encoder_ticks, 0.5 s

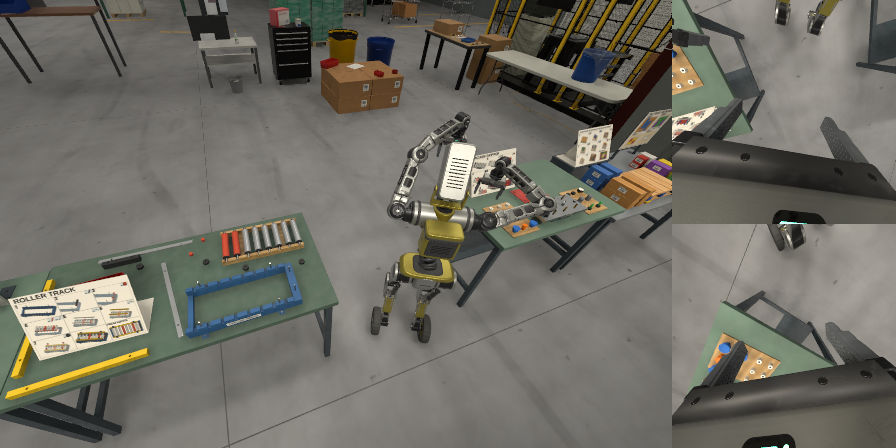R joints 128 70 -97 117 -65 109 -115, 331 -300 316, -1 0 -100, 26 97 0, 110. L joints 139 -9 -101 40 -43 115 -125, 403 -42 496, 0 0 -100, 0 100 0, 110. Torso joints 417. Base. Camera -1057 398 1314, 70 9 -71, 15 -99 3
3499,2848,947,3379,1314,3293,742,110,3633,1948,900,2499,1558,3358,620,110,417,0,0,2048

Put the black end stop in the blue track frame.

3501,2851,948,3383,1315,3294,743,110,3635,1948,901,2501,1559,3358,623,110,417,30,0,2071
